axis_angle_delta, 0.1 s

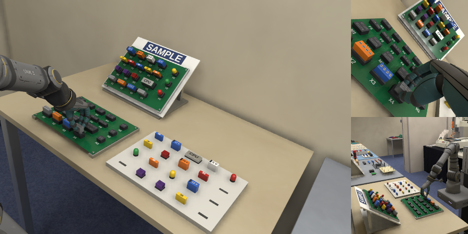R 446 155 35, 0 -2 -100, 100 3 0, 9, tips 13 29 104, 20 50 105, 6 50 105. Base. Camera -52 -471 581, 74 43 -52, 57 -81 14

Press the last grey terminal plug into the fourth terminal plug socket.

position: 0.0 0.0 -1.2; rotation: -0.41 0.86 -0.31 0.1; gripper: 0.0; thumb: 0.1 1.8 -0.6; index: -0.1 -0.6 -0.2; middle: 0.0 -1.1 -0.5
base: 0.0 0.0 0.0
